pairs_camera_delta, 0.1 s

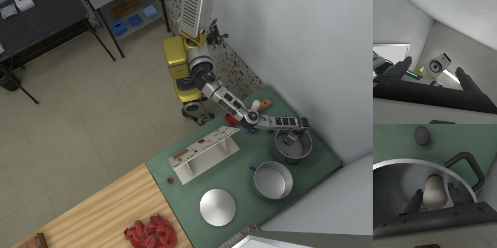R 624 81 1472, 10 39 92, 62 -74 24, 62. L 194 -566 1484, 10 5 -99, -33 -94 -8, 110. Base. Camera 1525, -10 -39 -92

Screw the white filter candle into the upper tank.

R: position x=+0 y=+0 z=+0 rotation rx=-1.4 ry=-5.5 rz=-13.0 grip=-22 | L: position x=+0 y=+0 z=+0 | base forward=+0 left=+0 turn_left=+0.0
